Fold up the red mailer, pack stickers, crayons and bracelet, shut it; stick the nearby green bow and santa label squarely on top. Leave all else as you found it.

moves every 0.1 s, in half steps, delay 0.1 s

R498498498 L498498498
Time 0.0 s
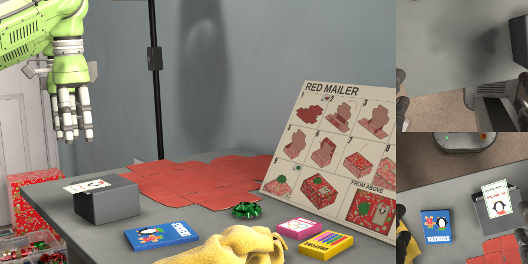C511 R435545516500600500470500595126t518426647i518574647m482574647r482426647e383501462 L413556583500600500530500405126t518574647i518426647m482426647r482574647e346511548

hold
Re500498500 Le502512502
hold
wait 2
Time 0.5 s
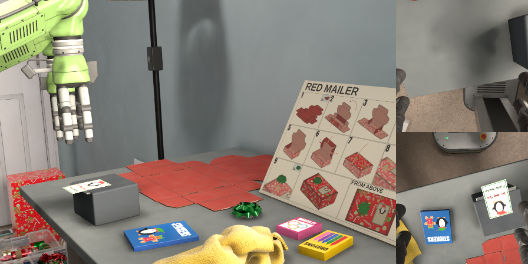C511 R435545516500600500470500595126t518426647i518574647m482574647r482426647e383500462 L413556583500600500530500405126t518574647i518426647m482426647r482574647e346513548

hold
B501501501
B507506507
B518514517
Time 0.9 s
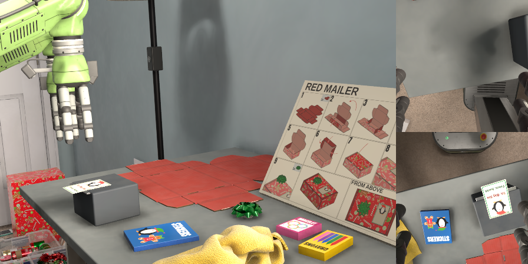C511 R435545516500600500470500595126t518426647i518574647m482574647r482426647e383500462 L413556583500600500530500405126t518574647i518426647m482426647r482574647e347513548

B531524528
B540532537
B545538543
B546539545
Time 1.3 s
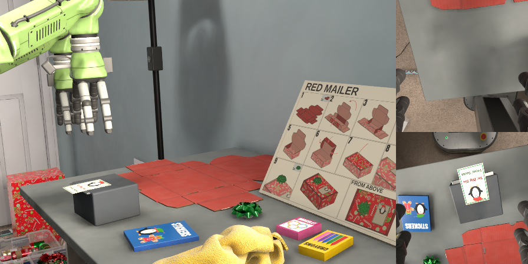C511 R440544533500600501463499593126t518426647i518574647m482574647r482426647e393500477 L413556598500600501537501407126t518574647i518426647m482426647r482574647e351513560

B544537542
B538531536
L492494489 B529523527
B517513516
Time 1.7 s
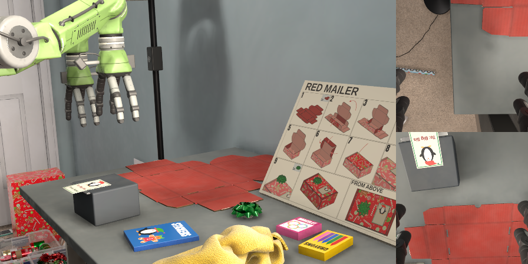C511 R448545571500600499451500587126t518426647i518574647m482574647r482426647e407500503 L413557631500600499549499413126t518574647i518426647m482426647r482574647e354513581

hold
hold
hold
hold
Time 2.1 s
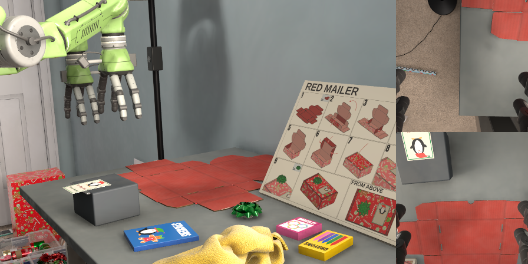C511 R448545573500600500450500586126t518426647i518574647m482574647r482426647e409500509 L412556634500600500550500414126t518574647i518426647m482426647r482574647e355513585

R501502506
hold
hold
hold
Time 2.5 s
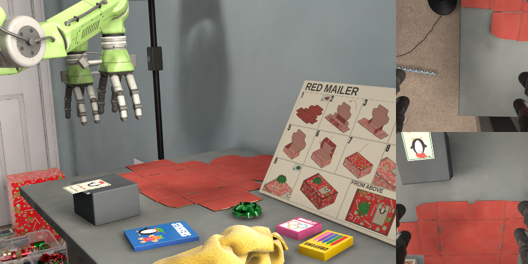C511 R448545574500600500450500586126t518426647i518574647m482574647r482426647e410500510 L412557634500600500550500414126t518574647i518426647m482426647r482574647e355513586

hold
hold
hold
R500500500 L500500500
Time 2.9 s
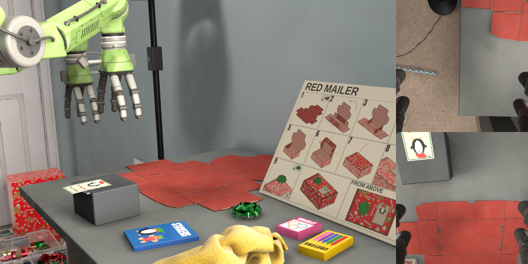C511 R448545574500600500450500586126t518426647i518574647m482574647r482426647e410500510 L412556634500600500550500414126t518574647i518426647m482426647r482574647e355513586

hold
hold
hold
hold
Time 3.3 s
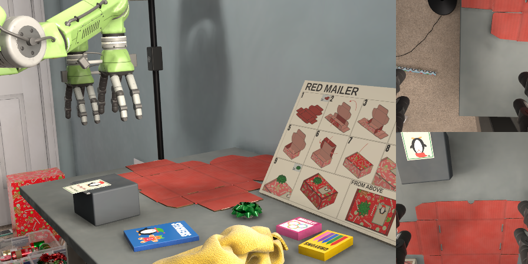C511 R448545574500600500450500586126t518426647i518574647m482574647r482426647e410500510 L412557634500600500550500414126t518574647i518426647m482426647r482574647e355513586

hold
hold
hold
hold
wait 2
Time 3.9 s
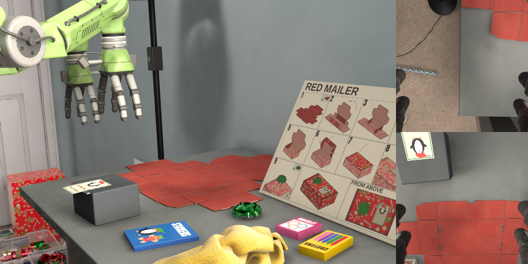C511 R448545574500600500450500586126t518426647i518574647m482574647r482426647e410500510 L412556634500600500550500414126t518574647i518426647m482426647r482574647e355513586

hold
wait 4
R536490508499486480500t500502500i500498500m500498500r500502500 L512494500502512498500t500498500i500502500m500502500r500498500
R574480516497472462500t500508500i500492500m500492500r500508500 L525492502503524495500t500492500i500508500m500508500r500492500
R591474521496466452500t500512500i500488500m500488500r500512500 L533490502503528495500t500488500i500512500m500512500r500488500
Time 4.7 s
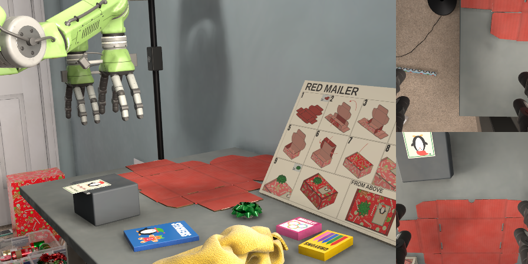C511 R451545575505600500447503585126t518427647i518573647m482573647r482427647e410500510 L413556634500600500548500412126t518573647i518427647m482427647r482573647e356513586

R591472521495466450500t500511500i500489500m500489500r500511500 L533490502503528495500t500489500i500511500m500511500r500489500
R587464523493466450500t500508500i500489500m500489500r500511500 L533490502503528495500t500492500i500511500m500511500r500489500
R585456524491466449500t500505500i500489500m500489500r500511500 L531490503503528495500t500494500i500511500m500511500r500489500
R582446526491466447500t500505500i500489500m500489500r500511500 L531490501503530495500t500495500i500511500m500511500r500489500
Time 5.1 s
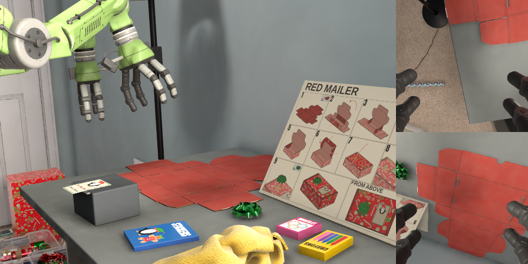C511 R471539579537593501433526569103t518440647i518559647m482559647r482441647e412501514 L420554635504600502529501404103t518560647i518441647m482441647r482559647e359514589

R578440529489468447500t500506500i500489500m500489500r500511500 L531488503503530495500t500495500i500511500m500511500r500489500
R576434529487468449500t500507500i500489496m500489496r500511496e504500510 L531488503503528495500t500493500i500511496m500511496r500489496
R572428530485470448500t500508500i500489491m500489491r500511491 L531488503503528495500t500492499i500511491m500511491r500489491
R562420530483472448500t500509499i500488485m500488485r500512485 L531490501503528495500t500491500i500512486m500512486r500488486
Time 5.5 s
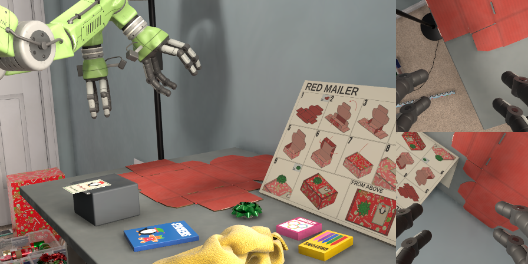C511 R486528585563577505432552552085t518447647i518547647m482547647r482453647e413502517 L426553636507600503510503401085t518554647i518453647m482453647r482547647e363514591

R554414531481474447500t500509496i500489488m500489488r500511488 L531488501503528495500t500491496i500511488m500511488r500489488
R550412530479474447500t500509491i500496493m500496493r500504493 L530488499503528495500t500491492i500505493m500505493r500495493
R546410531479474447500t500509488i500497497m500497497r500503497 L530488499503530495500t500491489i500503497m500503497r500497497
R538406530477478447500t500511488i500497499m500497499r500503499e503504504 L530486499503530495500t500489488i500503499m500503499r500497499e522508512
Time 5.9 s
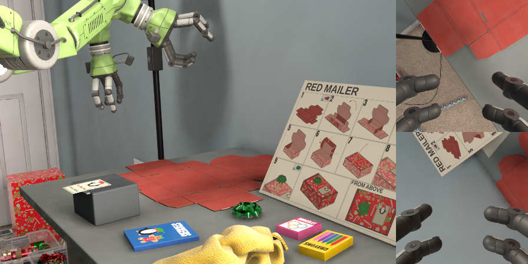C511 R501509593587548512451582528055t518460643i518531632m482531632r482469632e414502520 L434550637511599504488505401055t518540643i518469632m482469632r482531632e367514593

R528406530475480448500t500509495i500497499m500497499r500503499e504498510 L528486499505528495500t500490494i500504499m500504499r500496499e514506508
R520406531473482448500t500508500i500486494m500486494r500514494 L526486499506528497500t500491501i500515494m500515494r500485494
R516404532473482448500t500496501i500499500m500499500r500501500 L526486499506528497500t500505503i500501500m500501500r500499500
R507408531471484448500t500498497 L526486499504530497500t500502497
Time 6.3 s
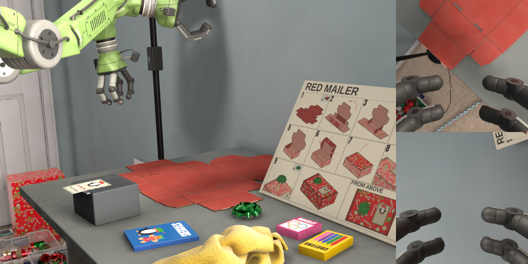C511 R509489600596517520481598507038t518472633i518525629m482525629r482475629e415502522 L440548637514599504467509406036t518527634i518475629m482475629r482525629e371514595

R503410530471486448500t500500497 L526486499504528497500t500498495i500496502m500496502r500504502
R495416531469488449500 L526486498506528497500t500487492i500511495m500511495r500489495
R489418530469490449500t500503499i500492497m500492497r500508497 L524488498505528495500t500500499i500501499m500501499r500499499
R483420531469490449500t500501500i500501500m500501500r500499500 L524486498505530495500t500503501i500495502m500495502r500505502
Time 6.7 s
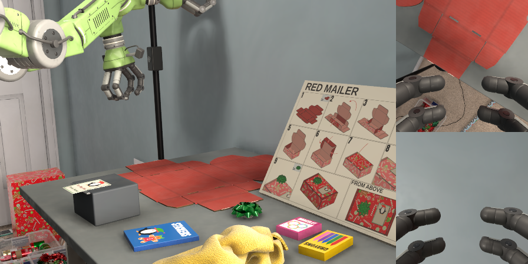C511 R510472606596492528512598488041t518471631i518527630m482527630r482473630e416502524 L445546637516599504451512414037t518527631i518475630m482475630r482525630e375514597

R482424534467490449500 L522488498506528497500i500492503m500492503r500508503
R476434537467490449500 L522486498506528497500
R472442539467490449500 L522486498506528497500
R468448540467488451500 L520488499506528497500
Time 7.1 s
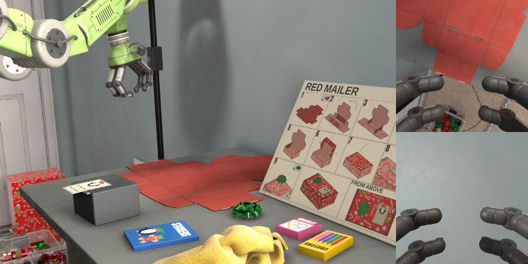C511 R506455614586467539547582468039t518472631i518527630m482527630r482473630e418502526 L451543637519598504434516426038t518528631i518473630m482473630r482527630e378513599

R466454540467488451500 L518488499506530497500
R464462537467490451500 L518488499506528499500
R465470534467494449500 L516488499506528499500
R465478531467494449500 L514490502506528499500
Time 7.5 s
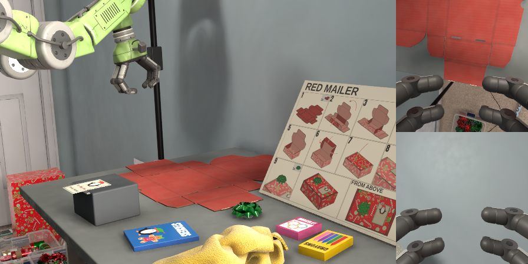C511 R499444624565449556576547455040t518472631i518528630m482528630r482472630e420503527 L456541637522597504419520445039t518528631i518473630m482473630r482527630e381512600

R465486531467494449500 L514490502506528497500
R466494526467494451500 L514490502506528497500
R469498522469496453500 L513490502506526497500
R479498510480496469500e520526513 L506494501504518499500e514508508
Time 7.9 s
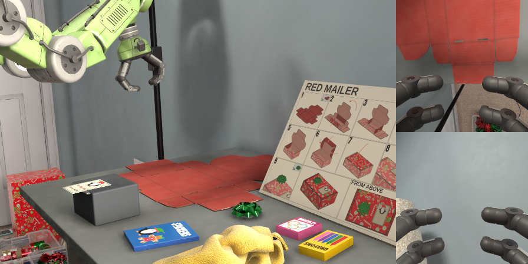C511 R491441632544445571587506451040t518472631i518528630m482528630r482472630e425512531 L459539638524597503410523463039t518528631i518473630m482473630r482527630e384512601

hold
hold
R497496494500500498500
hold
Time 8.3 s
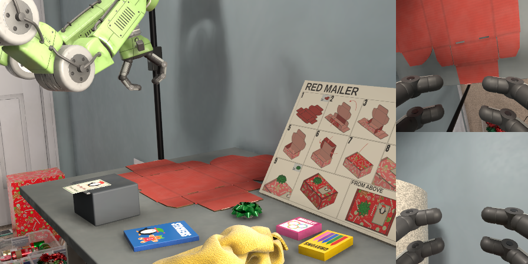C511 R489441634535446576587490453040t518472631i518528630m482528630r482472630e427515532 L460538638524597503407524471039t518528631i518473630m482473630r482527630e385513602

hold
hold
hold
R497498496
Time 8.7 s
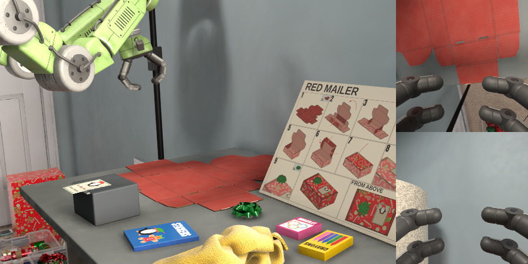C511 R488441634535446577587489452040t518472631i518528630m482528630r482472630e427515532 L460538638524597503407524471039t518528631i518473630m482473630r482527630e385513602

R495496495 L497496496
hold
hold
hold
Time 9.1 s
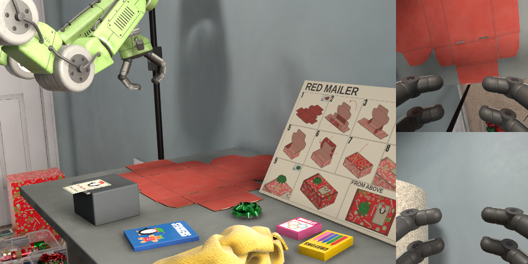C511 R488441633535446577587489452040t518472631i518528630m482528630r482472630e427515532 L460538638524597503407524471039t518528631i518473630m482473630r482527630e385513602

R500498498
R494502501494500491500 L502498500502506500500
R485508507483498473500 L504496501504516499500
R477518510474498456500 L507492503506524499500
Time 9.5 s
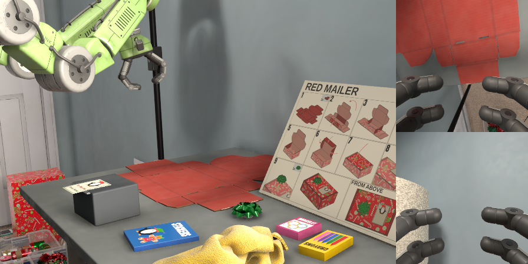C511 R487442634532447578587484453040t518472631i518528630m482528630r482472630e428515532 L460538638525597503407524474039t518528631i518473630m482473630r482527630e385513602

R477526510469498451500 L507492505508528499500
R481534507467498449500 L505494505508528499500
R484540503467496449500 L503494506506528499500
R489550498467496449500 L503494508506530499500
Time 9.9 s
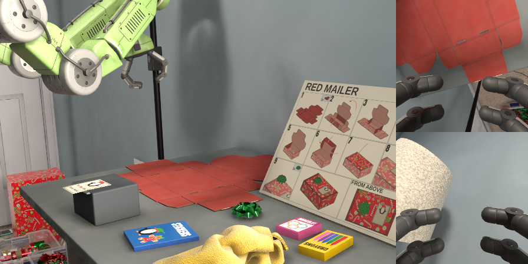C511 R483448637514457589574445462040t518472631i518528630m482528630r482472630e431517532 L462537640526597503404526494039t518528631i518473630m482473630r482527630e387513603

R499558492465498451500 L501498508508530501500
R504566489463500452500 L499498508508528501500
R510570486463502452500 L498498511506528499500
R515572481463500454500 L496500511506528499500
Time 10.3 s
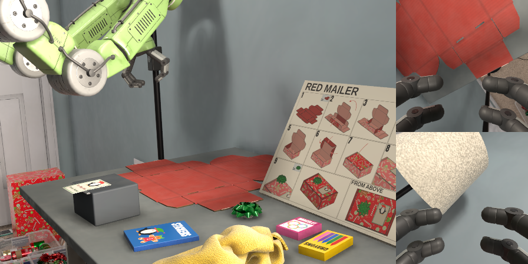C511 R483462636502478597549415480040t518472631i518528630m482528630r482472630e434517530 L462537642526597502405526515039t518528631i518473630m482473630r482527630e388513605

R521580472462498456500 L494500511508528501500
R526586463460498456500 L494500511508528501500
R529590456458498457500 L492502514506528501500
R534590449456498457500 L488504514506528501500
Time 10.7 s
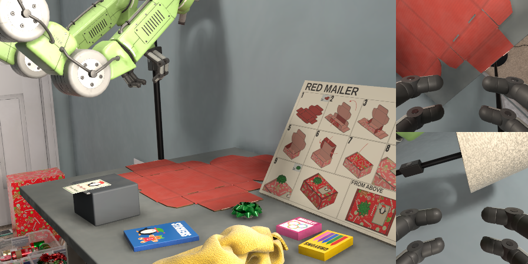C511 R488480630499505600519402505040t518472631i518528630m482528630r482472630e437517526 L462537645526596501410524536039t518528631i518473630m482473630r482527630e388513606

R538592439455496461500 L486504515506528499500
R540594428453494464500 L485506517506528499500
R541594420453494464500 L485508517508528501500
R541590412452492468500 L483508517508528501500
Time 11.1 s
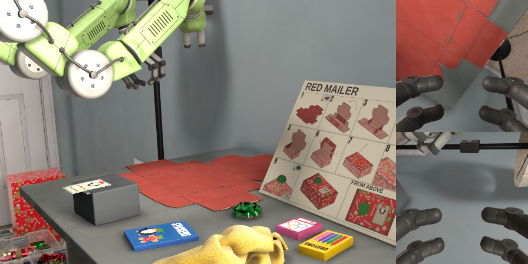C511 R496501616501536593490407536040t518472631i518528630m482528630r482472630e439518523 L459539648526596500419522555039t518528631i518473630m482473630r482527630e387514608

R540586404452492472500 L480508516506528501500
R537580398453492474500 L478508516506530501500
R534576395453490478500 L476510516506530501500
R532570391454490482500 L478510514506524501500
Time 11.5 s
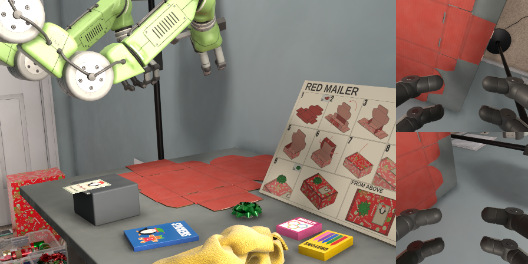C511 R504519596507563577470428562040t518472631i518528630m482528630r482472630e440518518 L455541652526597499433519572039t518528631i518473630m482473630r482527630e385515609

R530564393455492484500 L484506511504518501500
R524554402459492487500 L489504506502512502500
R516538418468492491500 L490504504502508500500
R508526432475494494500 L490504504502508500500
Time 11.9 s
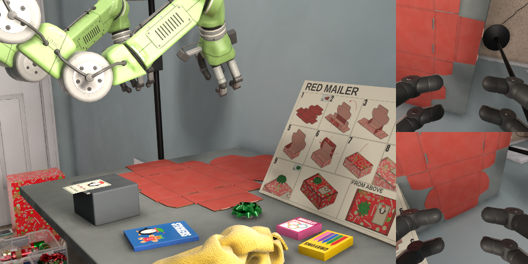C511 R511533574510582556458452577040t518472631i518528630m482528630r482472630e441518514 L452542654525597498442516580039t518528631i518473630m482473630r482527630e384516610

R505522436477496498500 L490502504502508500500
R505520436477494498500 L490502504502508500500
R507520436477494498500 L490502504502508500500
R505520438477494498500 L490502504502508502500
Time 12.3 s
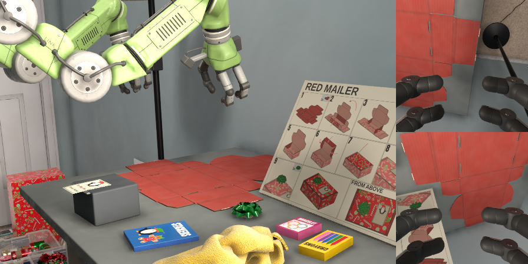C511 R512538560510590543454466582040t518472631i518528630m482528630r482472630e441518512 L451543655525597498447515583039t518528631i518473630m482473630r482527630e383516610

R505522436477496498500 L490502504502508502500
R505520436477494496500 L490502504502508500500
R507520434477494496500 L490502504502508500500
R505516446481496497500 L492502503500506500500
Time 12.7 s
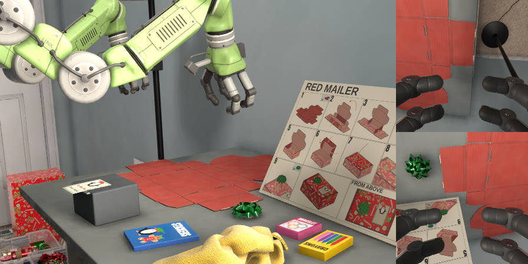C511 R514543546511595528450481584040t518472631i518528630m482528630r482472630e441518510 L449544656525597498452514586039t518528631i518473630m482473630r482527630e382517611

R501508471490498500500
R499502492
hold
hold
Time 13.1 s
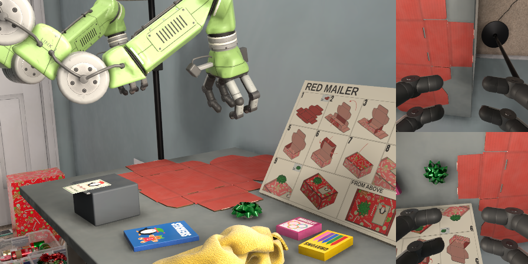C511 R515545541511597522448486584040t518472631i518528630m482528630r482472630e441518509 L449544657524597497453514587039t518528631i518473630m482473630r482527630e382517611

hold
hold
R496498501
hold
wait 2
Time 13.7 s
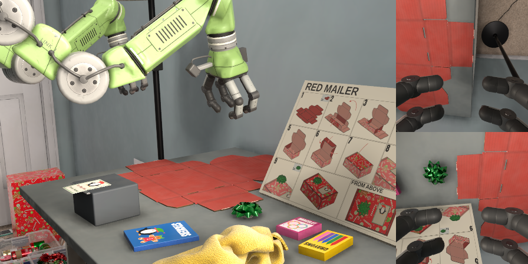C511 R514545541511597522448486585040t518472631i518528630m482528630r482472630e441518509 L449544657524597497453514587039t518528631i518473630m482473630r482527630e382517611

L498502498
R498508498e502510502 L498510498e502510500
R498522498e502524502 L498522498e502524502
R498536500e502538502 L498536500e502538502
R500546500e502544500 L498546500e500546500
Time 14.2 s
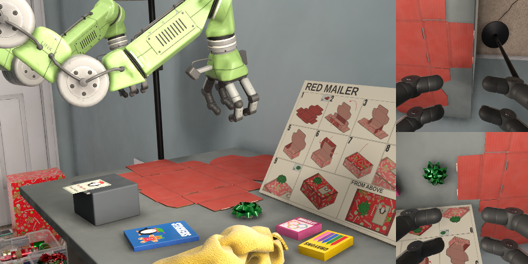C511 R514547541511597522448486585040t518472631i518528630m482528630r482472630e441520509 L449547656524597497453514587039t518528631i518473630m482473630r482527630e382519611

R500556500e498550500 L498556500e500550498
R498554498e498550500 L498552498e500550498
R498546498e500548500 L498546498e502548500
R498544498e502546500 L498544498e502546502
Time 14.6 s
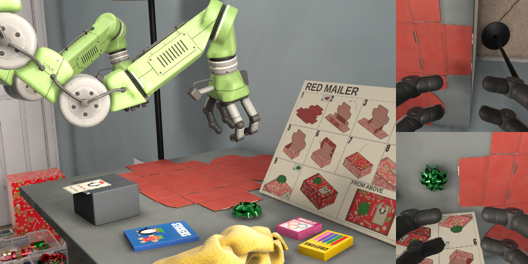C511 R515558541511597522448486585040t518472631i518528630m482528630r482472630e441530509 L449558657524597497453514587039t518528631i518473630m482473630r482527630e382529610

R498544498e502546502 L498544498e502544502
R498546498e502546500 L498546498e502546500
R498542500e502544502 L500542500e502546502
R498542500e502544502 L500542500e502544502
